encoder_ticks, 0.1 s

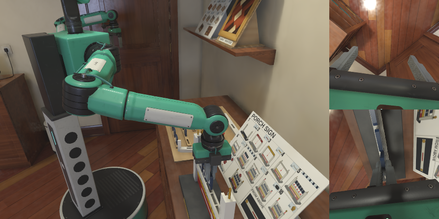R joints 89 131 -104 92 -90 75 -94, 87 -808 187, 0 0 -100, 82 -58 0, 7. L joints 128 69 -111 115 108 -98 44, 477 375 434, 0 0 -100, 0 100 0, 110. Torso joints 672. Base. Camera -369 -1130 705, 58 68 -44, 74 -67 -5
3062,3537,863,3092,1022,2903,978,7,3502,2835,787,3351,3276,931,2551,110,672,0,0,2048

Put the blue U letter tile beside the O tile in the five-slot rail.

3063,3537,857,3091,1022,2899,978,0,3502,2835,788,3351,3276,931,2551,110,672,0,0,2048
